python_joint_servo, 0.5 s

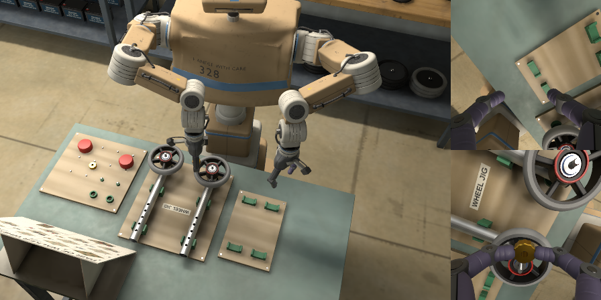R joints 113 1 -110 99 -68 19 -5, 351 -67 119, 0 -1 -100, -97 -23 0, 19, tips 0 -20 129, 0 16 130. L joints 124 24 -119 103 -70 25 -53, 400 219 171, 0 0 -100, 79 -62 0, 57, tips 0 37 146, 0 -36 147. Torso joints 504. Base. Camera 1173 145 1344, -59 -8 -81, -15 99 1
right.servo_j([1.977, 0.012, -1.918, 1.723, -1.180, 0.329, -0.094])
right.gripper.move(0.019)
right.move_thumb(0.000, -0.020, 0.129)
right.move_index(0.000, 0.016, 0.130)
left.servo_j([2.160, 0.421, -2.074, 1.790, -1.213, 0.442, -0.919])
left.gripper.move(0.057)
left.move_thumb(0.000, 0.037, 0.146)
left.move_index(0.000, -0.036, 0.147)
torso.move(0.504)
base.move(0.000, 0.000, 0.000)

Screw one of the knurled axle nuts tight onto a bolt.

right.servo_j([1.987, -0.213, -1.912, 1.542, -1.150, 0.387, -0.177])
right.gripper.move(0.005)
right.move_thumb(0.000, -0.003, 0.119)
right.move_index(0.000, -0.009, 0.113)
left.servo_j([2.159, 0.419, -2.073, 1.788, -1.213, 0.443, -0.918])
left.move_index(0.000, -0.037, 0.147)
